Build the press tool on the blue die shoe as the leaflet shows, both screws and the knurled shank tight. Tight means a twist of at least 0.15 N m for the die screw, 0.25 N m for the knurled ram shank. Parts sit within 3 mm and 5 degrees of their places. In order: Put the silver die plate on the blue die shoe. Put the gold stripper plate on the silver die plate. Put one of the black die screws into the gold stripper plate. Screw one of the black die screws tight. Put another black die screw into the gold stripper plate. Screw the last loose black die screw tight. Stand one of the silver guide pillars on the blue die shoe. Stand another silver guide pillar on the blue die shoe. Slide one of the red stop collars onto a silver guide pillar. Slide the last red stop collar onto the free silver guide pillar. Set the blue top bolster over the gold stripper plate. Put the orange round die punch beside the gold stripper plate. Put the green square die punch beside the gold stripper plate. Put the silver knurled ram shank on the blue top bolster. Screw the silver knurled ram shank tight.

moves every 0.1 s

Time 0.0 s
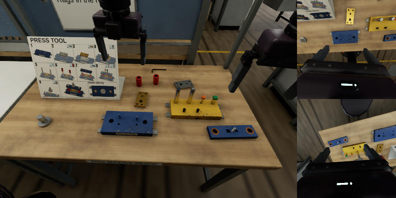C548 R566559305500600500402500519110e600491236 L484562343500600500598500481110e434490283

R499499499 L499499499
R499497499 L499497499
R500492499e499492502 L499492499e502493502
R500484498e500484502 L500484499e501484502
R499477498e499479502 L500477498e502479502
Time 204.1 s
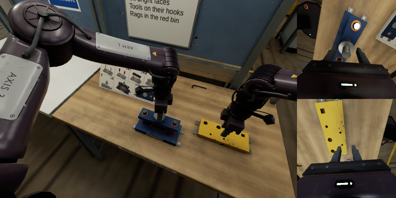C548 R583637322500600500460500408033e617534265 L515633342500600499508501600064e452531315

L499501498501443500500
L499502498500443500500
L499502499500443500500
L498502500500443500500e499511502
L498502499500443500500e501505501
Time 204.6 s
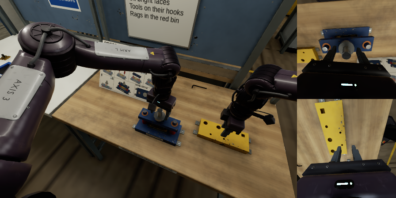C548 R583637322500600500460500408033e617534265 L515634342500600500410500543064e450539317

L499502498500443500500e503501500
L499502499500443500500e503503500
L499501499500444500500e503502500
L499501499500443500500e502505501
L499501499500443500500e503502500
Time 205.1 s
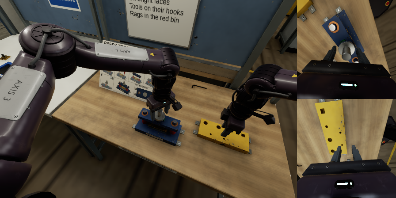C548 R583637322500600500460500408033e617534265 L515635342500600500420500440064e450541317

L498501499500443500500e502502500
L499500499500443500500e503501500
L499499499500443500500e503500500
L499499498500443500500e503501500
L499499498500443500500e503500500
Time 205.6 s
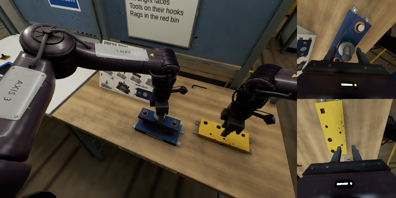C548 R583637322500600500460500408033e617534264 L515635342500600500505500400064e450540317

L498499499500443500500e502505501
L498499499500443500500e502501500
L498500499500447500460
L499499499500467500460
L499500499500488500460
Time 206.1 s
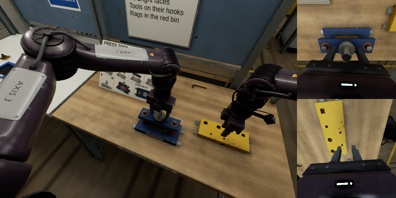C548 R583637322500600500460500408033e617534264 L515635342500600500589500454064e449542318

L499500499
hold
L499499499500501499460
L498499499500501499490
L498499499500500500490
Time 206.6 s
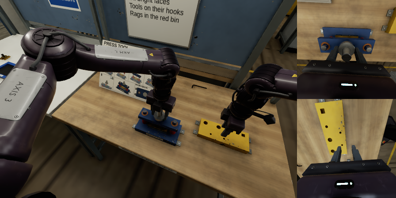C548 R583637322500600500460500408033e617534264 L515635342500600500589500455052e449542318

L498499499500500500490
hold
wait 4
L499499499500524500500e506493499
L499499499500548500500
L499499499500556500500e508485497
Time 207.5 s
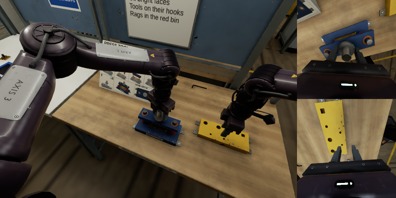C548 R583637322500600500460500408033e617534265 L515636342500600500560500420052e450540317

L499499499500557500500
L499499499500558500500
L498499499500557500500e509486496
L498499499500557499500
L498499499500557499500e510483494
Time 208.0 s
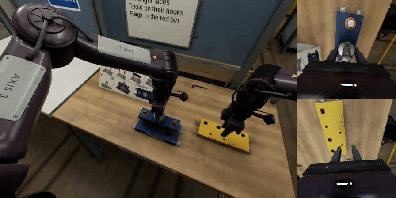C548 R583637322500600500460500408033e617534265 L515636342500600500456500410052e453531315

L498499499500557500500e510488495
L498499499501557500500e506496498
L499499499501557500500e503501500
L499499499500557500500e502503501
L499499499500557500500e502503501
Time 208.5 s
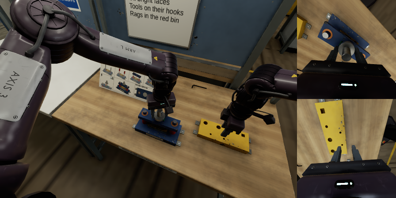C548 R583637322500600500460500408033e617534265 L515636342500600500400500497052e456528314

L499499499500557500500e502501500
L499499499500557500500e502501500
L499499499500557499500e501501500
L499499499500557499500e502501500
L499499499500557499500e501503501
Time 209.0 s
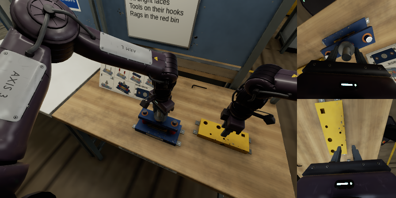C548 R583637322500600500460500408033e617534265 L515636342500600500451500587052e456527314

L499499499500557499500e501502501
L499499499500558499500e501503501
L499499499500558500500e502502500
L499499499500557500500e503499499
L499499499500557500500e503500500
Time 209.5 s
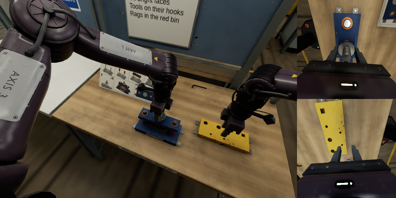C548 R583637322500600500460500408033e617534265 L515636342500600500555500584052e456527313

L499499499500553500512
L499499499500533500500
L499499499500511500500
hold
L499499499500500500500
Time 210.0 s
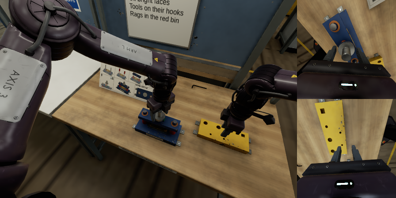C548 R583637322500600500460500408033e617534265 L515636342500600500583500555064e457526313

hold
L498499499500496500500
L498499499500476500500
L498500499500455500500
L498500499500446500500
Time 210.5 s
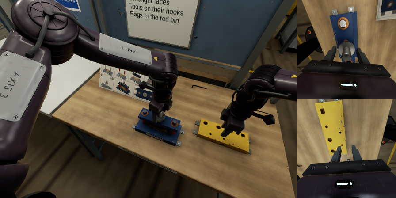C548 R583637322500600500460500408033e617534265 L515636342500600500550500587064e455528314

L499500499500444500500
L499499499500444500500
L499499499500444500500
L499500499500444500500
L498500499500444500500
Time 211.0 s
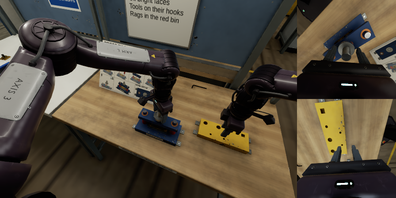C548 R583637322500600500460500408033e617534265 L515636342500600500448500585064e451538317

L498499499500444500500
L499499499500444500500e500507501
L499500499500444500500e502501500
L499499498500444500500e503500500
L499499498500444500500e502502500
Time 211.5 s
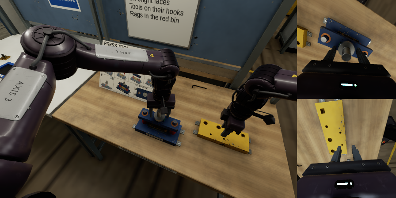C548 R583637322500600500460500408033e617534265 L515636342500600499400500495064e450541317

L499499499500444500500e503501500
L498499499500444500500e503501500
L498499499500444500500e503501500
L499500499500444500500e504501500
L499499499500444500500e503501500
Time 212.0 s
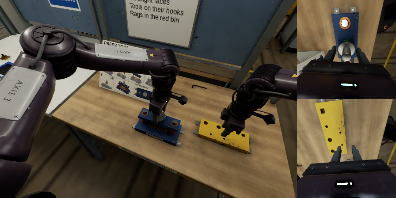C548 R583637322500600500460500408033e617534264 L515636342500600500456500410064e450541317

L499499499500444500500e503501500
L498499499500444500500e503501500
L498500499500444500500e503500500
L499500498500448500460e503501500
L499499499500468500460
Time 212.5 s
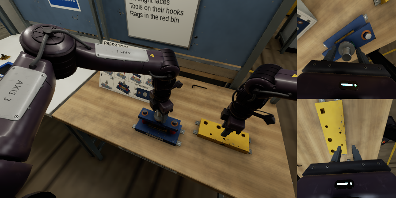C548 R583637322500600500460500408033e617534264 L515636342500600500547500412064e450540317

L499499499500489500460
hold
L499500499500500500460
L498500499500500500490
L498500499500500500490
L498500499500500500490
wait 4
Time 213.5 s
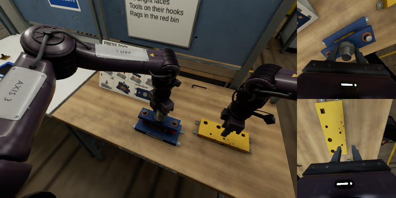C548 R583636322500600500460500408033e617534265 L515635342500600500555500417052e450541317

L499500499500524500500
L499500499500548500500e507488498
L499500499500556500500
L499500499500556500500
L499500499500556500500e509486496
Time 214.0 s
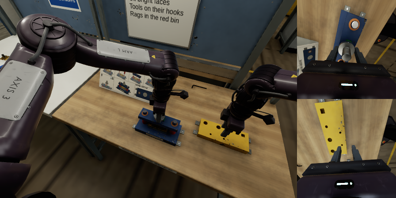C548 R583637322500600500460500408033e617534265 L515636342500600500470500405052e452536317

L499500499500556500500
L499500499500556500500
L498500499500556500500
R499499499 L498500499500556500500
L498500499500556500500e505496498
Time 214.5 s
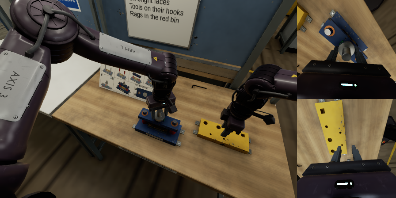C548 R583637322500600500460500408033e617534265 L515636342500600500402500481052e455528314

L499500499501556500500e503501500
L499500499501556500500e502503501
L499500499500556500500e501504501
L499500499500556500500e501504501
L499500499500556500500e503501500
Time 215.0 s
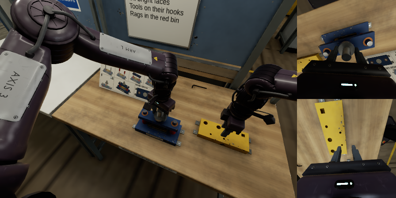C548 R583637322500600500460500408033e617534265 L515636342500600500436500577052e456528314

L499500499500556500500e503501500
L499500499500556500500e502502500
L499500499500556500500e501503501
L499500499500556500500e502501500
L499500499500557500500e502501500
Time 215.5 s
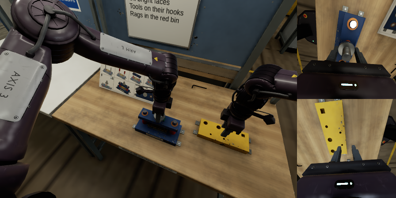C548 R583637322500600500460500408033e617534265 L515636342500600500537500593052e456528314

L499500499500556500500e501503501
L499500499500552500512
L499500499500533500500
hold
hold
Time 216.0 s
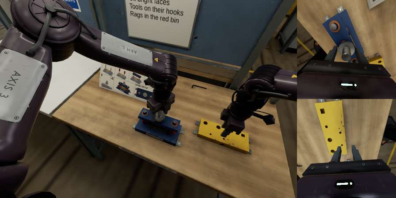C548 R583637322500600500460500408033e617534265 L515636342500600500584500555064e457526313

hold
L498499499
L498499499500496500500
L499499499500476499500
L499499499500455499500
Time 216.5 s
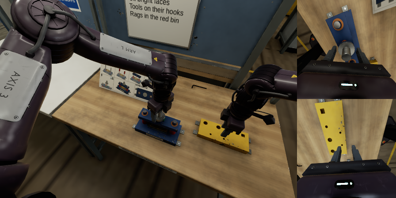C548 R583637322500600500460500408033e617534265 L515636342500600500574500568064e456528314

L498499499500446500500
L498499499500444500500
L499500500500444500500
L499500499500444500500
L499499499500444500500
